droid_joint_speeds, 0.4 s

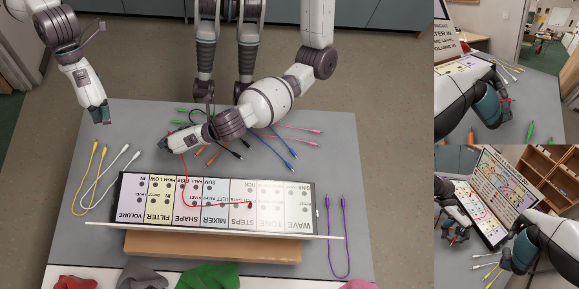R joints 50 80 -43 126 70 -58 20, 552 -336 294, 0 0 -100, 90 43 0, 12, tips 24 35 133, 26 81 135, 8 54 93. L joints 31 15 -43 99 60 -64 7, 500 -177 53, -43 -44 -79, -69 72 -3, 0, tips 24 -42 133, 28 -68 135, 9 -55 81. Torso joints 553. Base. Camera 1060 -17 1194, -43 0 -90, -6 100 3

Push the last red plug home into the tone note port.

[0.00, 0.01, 0.00, 0.00, 0.00, 0.01, 0.00, 0.90, 0.000, 0.000, 0.000, 0.000, 0.000, 0.000, 0.000, 0.000, 0.000, 0.28, 0.08, 0.01, -0.23, 0.45, -0.28, -0.55, 1.00, 0.000, -0.003, -0.002, 0.000, 0.003, 0.000, 0.000, 0.000, -0.002, 0.000, 0.000, 0.000, 0.000]
